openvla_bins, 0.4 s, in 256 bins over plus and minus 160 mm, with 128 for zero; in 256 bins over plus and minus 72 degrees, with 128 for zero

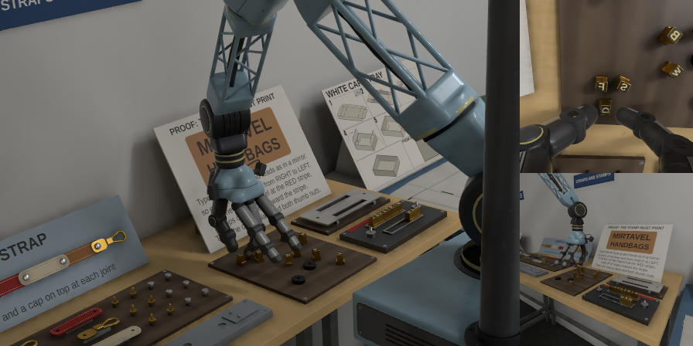R -41 148 1790, 10 94 31, 75 14 -65, 20, tips 0 -22 175, 30 125 157, 0 21 178, -30 123 159. Base. Camera 809, -6 -93 -35

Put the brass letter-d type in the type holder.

128 140 132 128 128 128 33 128 128 128 128 128 128 128 128 128 128 128 128 128 128 128
